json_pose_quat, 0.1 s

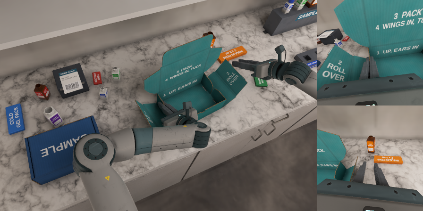R 801 -337 105, 78 27 -56, 19 -96 -20, 30. L 719 47 51, 84 17 -52, 20 -98 0, 2. Base. Camera 268 257 872, 47 -20 -86, -31 -95 5
{"right": {"position": [0.801, -0.337, 0.105], "rotation": [0.135, -0.882, -0.041, -0.449], "gripper": 0.030}, "left": {"position": [0.719, 0.047, 0.051], "rotation": [0.049, -0.866, -0.085, -0.490], "gripper": 0.002}, "base": [0.000, 0.000, 0.000]}

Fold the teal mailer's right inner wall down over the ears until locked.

{"right": {"position": [0.802, -0.317, 0.098], "rotation": [0.199, -0.877, -0.011, -0.436], "gripper": 0.058}, "left": {"position": [0.719, 0.047, 0.044], "rotation": [0.050, -0.868, -0.083, -0.486], "gripper": 0.000}}
